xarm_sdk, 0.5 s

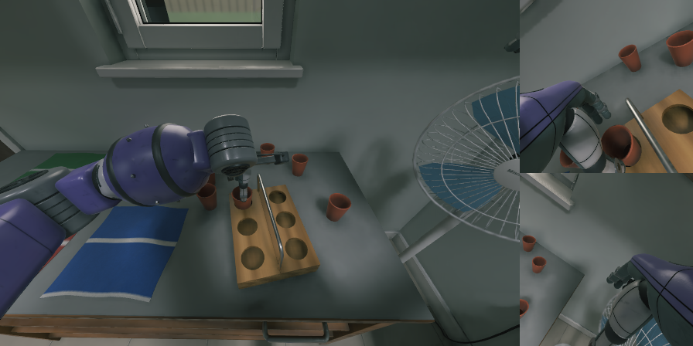R 444 -376 1222, 0 0 -100, 100 0 0, 96, tips 15 -12 123, 21 106 124, 4 106 125, -13 107 122. L 509 49 913, 0 0 -100, -98 -20 0, 62, tips 15 -8 124, 24 -85 126, 6 -85 125, -10 -41 66. Base. Head 0 42. Camera 189 0 1249, 74 0 -67, 0 -100 0
right.set_servo_cartesian([443.7, -376.1, 1222.2, -180.0, 0.0, 90.0])
right.set_gripper_position(850)
right.move_thumb(14.9, -12.0, 123.1)
right.move_index(21.1, 105.6, 124.2)
right.move_middle(3.9, 106.3, 125.3)
right.move_ring(-12.6, 106.7, 121.6)
left.set_servo_cartesian([509.2, 48.6, 913.1, 179.9, -0.1, -78.4])
left.set_gripper_position(551)
left.move_thumb(14.7, -7.9, 124.2)
left.move_index(23.8, -85.1, 125.6)
left.move_middle(6.0, -85.3, 125.2)
left.move_ring(-9.8, -40.5, 65.6)
base.move(0.0, 0.0, 0.0)
head.move(0.1, 42.1)

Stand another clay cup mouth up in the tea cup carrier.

right.set_servo_cartesian([443.8, -376.1, 1222.0, -180.0, 0.0, 90.0])
left.set_servo_cartesian([523.9, 64.5, 924.5, 179.8, -0.1, -79.9])
left.set_gripper_position(592)
left.move_thumb(14.7, -6.0, 124.2)
left.move_index(23.8, -88.1, 125.6)
left.move_middle(6.0, -88.3, 125.2)
left.move_ring(-9.8, -40.6, 65.1)
base.move(0.1, 0.1, 0.0)
